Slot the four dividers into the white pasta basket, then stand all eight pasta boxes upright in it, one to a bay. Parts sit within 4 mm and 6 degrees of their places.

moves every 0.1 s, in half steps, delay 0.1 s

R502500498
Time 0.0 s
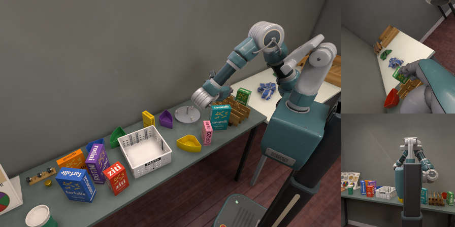C541 R559641470498521598598520497096t515488623i521606624m504606625r487607622l472604602e587572439

R502494498
R500480498e500482500
R500462498e500464500
R503452496e500456500
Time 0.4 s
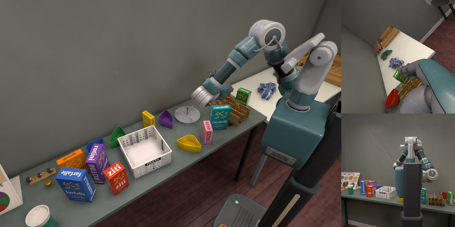C541 R559638470498521598598520497096t515488623i521606624m504606625r487607622l472604602e588571439

R503452496e502456502
R500460498e498460502
R500474500e492470501
hold
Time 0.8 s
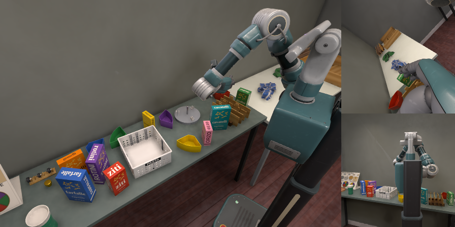C541 R559629470498521598598520497096t515488623i521606624m504606625r487607622l472604602e588561439

hold
R503500496
hold
hold
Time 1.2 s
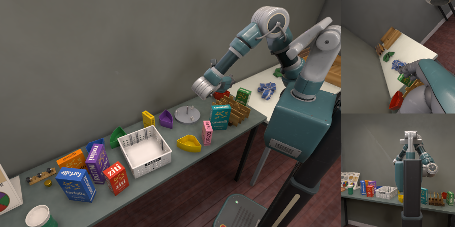C541 R559629470498521598598520497096t515488623i521606624m504606625r487607622l472604602e587560439

hold
R500500500498500500500
R502502502492500501500
R503506507486500500500e510494512
R503508509480500501500e514490512
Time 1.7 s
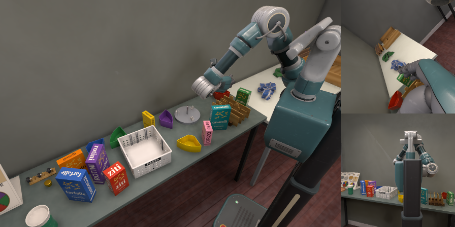C541 R559629470498524597598520497096t515488623i521606624m504606625r487607622l472604602e588559440

R503510509473500502500e519488519
R501512510467500503500e524486528
R498514512461498504500e530486533
R496514512457494506500e535484536
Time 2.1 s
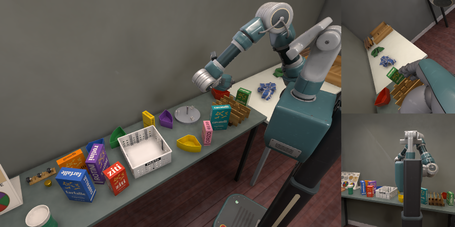C541 R559632472498542591598520493096t515488623i521606624m504606625r487607622l472604602e592557444

R493512507452490509500e542482541
R487512504447488514500e548482544
R481510503445484518500e553484548
R476504500444478524500e559486551
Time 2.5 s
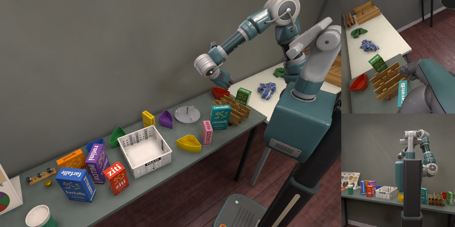C541 R557636474489570571597524491096t515488623i521606624m504606625r487607622l472604602e601553452

R468496497443474530500e567490552
R460486494444470536500e571494555
R453476487445468544500e576500560
R447470474441472554500e575510568
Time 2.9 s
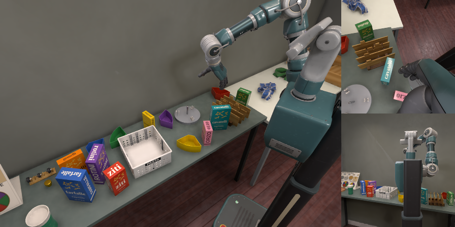C541 R549637472463587532591541496096t515488623i521606624m504606625r487607622l472604602e615551463

R443474447433486559500e565526580
R443480411419510555500e544546596
R451484383401536538500
R461476379388554516500
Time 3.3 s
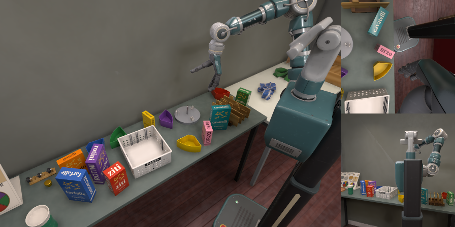C541 R536631460428568488569568475096t515488623i521606624m504606625r487607622l472604602e628556479

R473460395382564495500e511592601
R481444422378568480500e516604597
R486434457375570467500e523608588
R485432492375570457500e529608575
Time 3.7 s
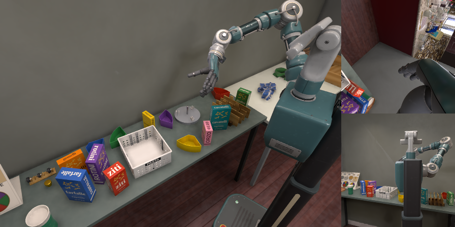C541 R528622438417550475538517409096t515488623i521606624m504606625r487607622l472604602e631573499

R480438523380570452500e532600559
R475452545390568449500e530582543
R476466555404564449500e524560528
R479482558415560449500e519550521
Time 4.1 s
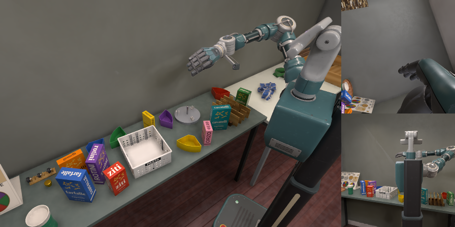C541 R524608443421555473481436426096t515488623i521606624m504606625r487607622l472604602e637592511

R486496556422556450500e518542517
R495506558424556450500e516538513
R506520555430554451500e517530509
R514528553438552452500e517522507
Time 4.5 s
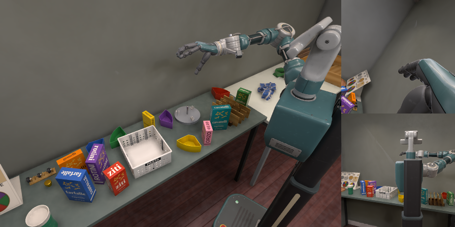C541 R521607456432566469434426488096t515488623i521606624m504606625r487607622l472604602e641600515

R519528549450550456500e514514504
R524528546461548460500e510506501
R528522543475544464500e508498499
R530516541485542465500e505490497
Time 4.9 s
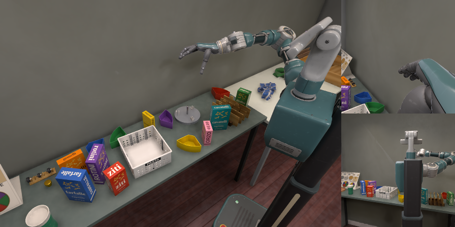C541 R525613468442573465420456541096t515488623i521606624m504606625r487607622l472604602e643603516

R533510539493540469500e501486496
R537506536496536471500e501484494
R540502532500534472500e501480494
R543498527500532474500e499482494
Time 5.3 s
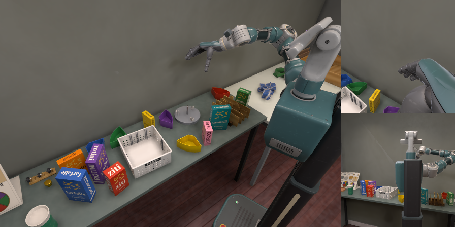C541 R532617477451583473428479567096t515488623i521606624m504606625r487607622l472604602e644601515

R541496522502530476500e497482493
R541496520501526478500e501486494
R542496516501524480500e503490496
R540496514503522482500
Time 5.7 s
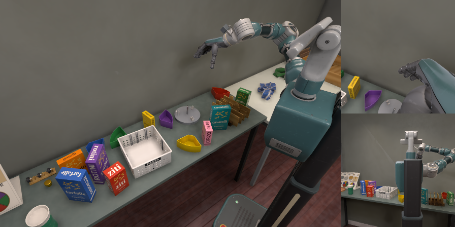C541 R542617484462591483442491581096t515488623i521606624m504606625r487607622l472604602e644597513

R537494510502520484500
R533494507502516486500
R528494504502514488500
R524494504501512490500
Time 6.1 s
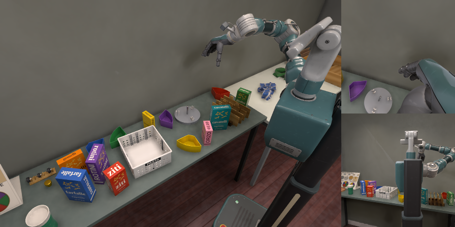C541 R550616487470595489454496589096t515488623i521606624m504606625r487607622l472604602e644594512

R518496503501508492500
R512496500501506494500
R508498499
R503498496
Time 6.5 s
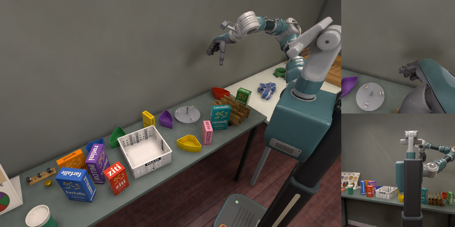C541 R555615489475596492461498592096t515488623i521606624m504606625r487607622l472604602e644592512

hold
hold
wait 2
R501498494
R501498492
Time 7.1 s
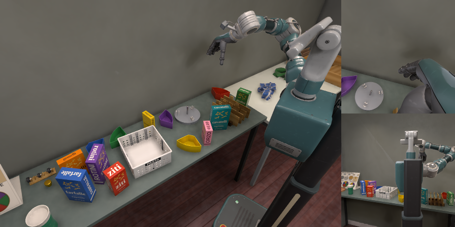C541 R555615489475597492461498592096t515488623i521606624m504606625r487607622l472604602e644592512

hold
hold
hold
B500503498
B499512490
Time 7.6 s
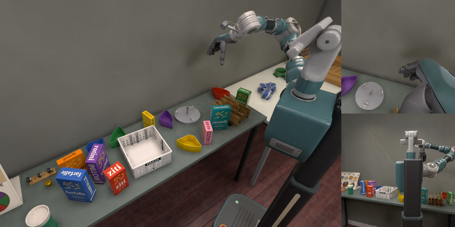C541 R555615488475597492461498592096t515488623i521606624m504606625r487607622l472604602e644592512

B498526479
B497540469
B496551461
B496558455
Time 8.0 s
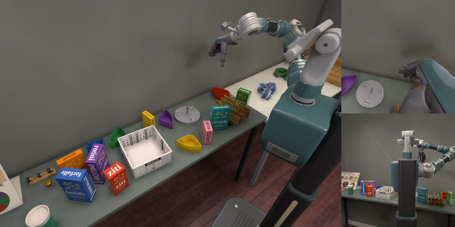C541 R555615483475596493467498594096t515488623i521606624m504606625r487607622l472604602e645592502

B497562451
B497563450
B497560452
B497554457
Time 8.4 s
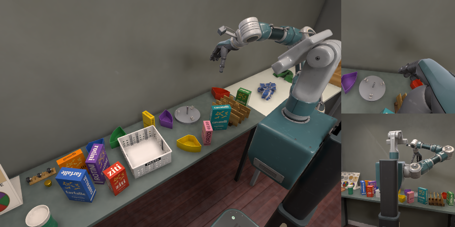C541 R553615470474597497481498598096t515488623i521606624m504606625r487607622l472604602e646592477

B498546464
B498535472
B498522482
B499509493
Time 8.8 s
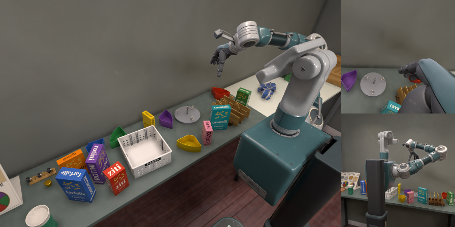C541 R551615462474597500491498600096t515488623i521606624m504606625r487607622l472604602e644593458

hold
hold
hold
hold
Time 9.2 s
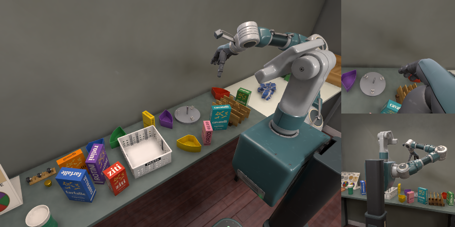C541 R552615462474596500492498600096t515488623i521606624m504606625r487607622l472604602e644593456

hold
hold
hold
hold
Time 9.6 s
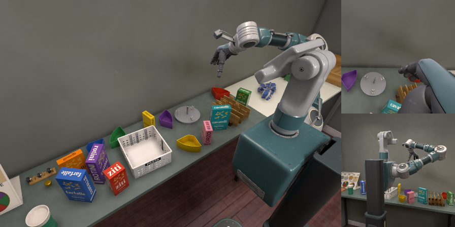C541 R551615461474597500492498600096t515488623i521606624m504606625r487607622l472604602e643592456

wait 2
Rr500499500
Ri501500500m501500500r500480501l501492504
Ri502500500r501448487l503463506
Ri502500500m502500500r502438457l507439486
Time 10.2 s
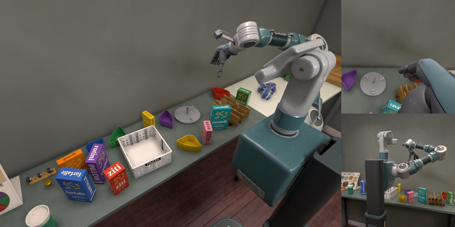C541 R551615461474597500492498600096t515488623i521606624m504606625r488601622l472602603e643592456

Rr502460448l506448460
Rr502488463l504475456
Rr501499488l500497475
Rr500500498l500500492
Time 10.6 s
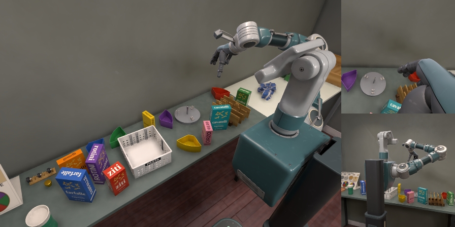C541 R551615461474597500492498600096t515488623i523606624m506606625r490540571l479538571e643592456

Rt500502501i500494501m500497500r500500497l500501495
R504506501500502500500t500508501i500489501m500492500
R509516507500506500500t500511501i501486501m500488500
R518530517498510498500t500512501i501488500m500488500
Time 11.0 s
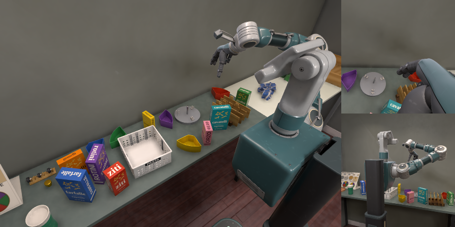C541 R552616462474597500492498600095t515491624i523599625m506603625r490540567l478539560e644593456

R524542526499514496500t500512500i500489500m500488500
R535558538499520496500t500512500i500489500m500488500
R542570545499524496500t500512500i500489500m500488500
R545578549499526496500t500511500i500488500m500488500
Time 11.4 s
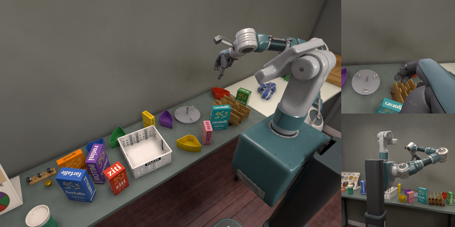C541 R557625468476597501503499600063t515507624i524583626m506587625r490540566l478539560e647598456

R547580549499526496500t500510500i500488500m500488500e533540497
R547580549498526498500t500510500i500487500m500488500e535538493
R547578549498528498500t500510500i500494500m500488500
R547580551499528496500t500510500i500494500m500495500
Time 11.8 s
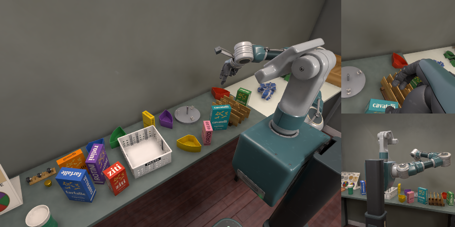C541 R567642480478598504522501598034t515520625i524567626m506571625r490540566l478539560e654606456

R547580551501528496500t500509500m500495500
R547580551501528496500t500505500m500497500
R547578551501528496500t500502499i500498499m500498499
R547578551500526498500t500507498i499496499m500495499r500501498l501500499e513522496
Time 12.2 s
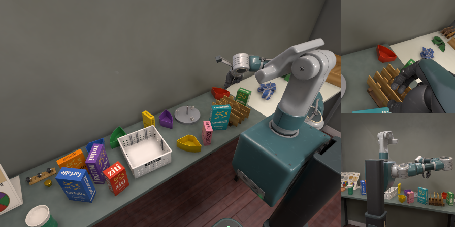C541 R577659492482598507541501591017t515531625i524562626m506563626r490540566l478539560e658614456

R547580549500526498500t500501500i499500500m500499500r500501500l501500500
R549578550500528498500i500501500
R547578551500528498500r500500501
R543576549502526498500
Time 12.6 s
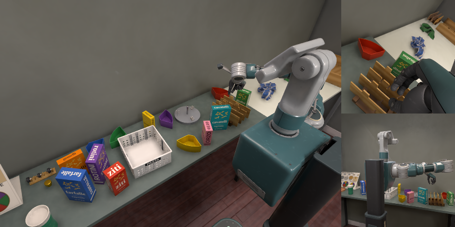C541 R587676503485598509559501581012t515533624i523560625m506561625r490541566l479539559e659619455

R540572542502522498500
R531560533502518498500
R523548524502514498500e487508508
R514532514502510500500
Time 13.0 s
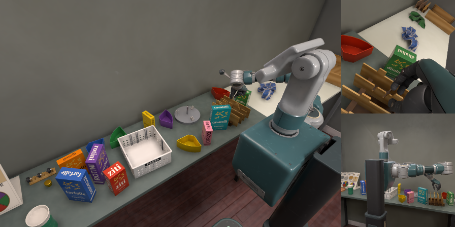C541 R596692514488598512571500570014t515532624i524561625m506561625r490541566l479539560e657624457

R507518505
R502506500500502500500
R500500498
hold
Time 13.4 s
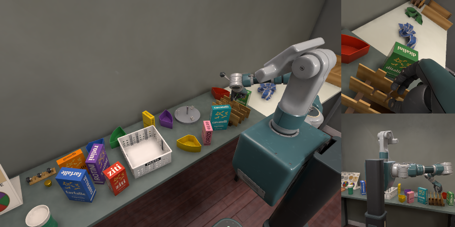C541 R598697516488598513575500566014t515532624i524561625m506561625r490541566l479539560e656624458

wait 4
R500496498
hold
hold
hold
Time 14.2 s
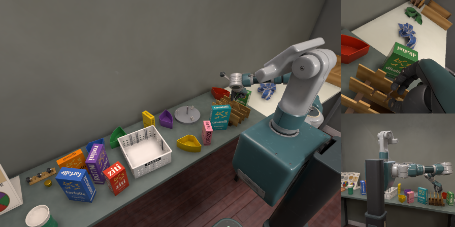C541 R598697516488598513575500566014t515532624i524561625m506561625r490541566l479539560e656624458

R500502500
R504508503
R505516505
R507522505
R505528505502502500500
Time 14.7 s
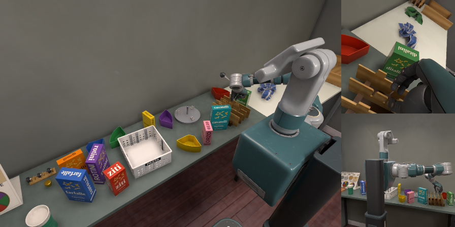C541 R599700517488598513575500566014t515532624i524561625m506561625r490541566l479539560e656625458

R504530503
R500532498
R498532498
R500530498
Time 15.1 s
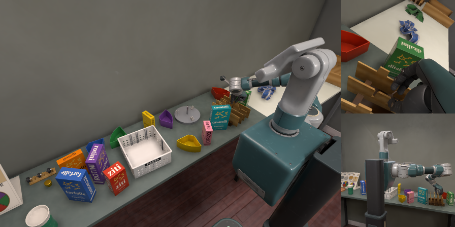C541 R600706518488598514575500566014t515532624i524561625m506561625r490541566l479539560e654627459

R500524498
R501516496
R499510496
hold
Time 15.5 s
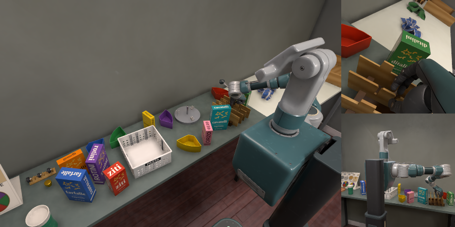C541 R600711519488598514575500566014t515532624i524561625m506561625r490540565l479539560e653629459

hold
hold
R500504498
R499502496502500498500r499499503
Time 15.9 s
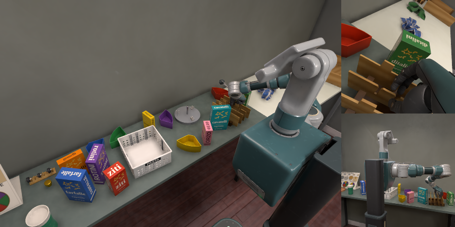C541 R600711518488598514575500566014t515532624i524561625m506561625r490540564l479539560e653629459

hold
R497504495r499500503e498496502
R499506496502500498500r500500503e498496502
Re493500503
